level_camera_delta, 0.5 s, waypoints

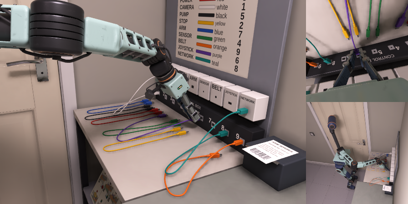R 144 346 859, 52 81 26, -44 0 90, 16. Base. Camera 405, 0 33 94, 100 -1 0

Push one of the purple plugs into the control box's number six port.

R515500507500500500484 B500500500
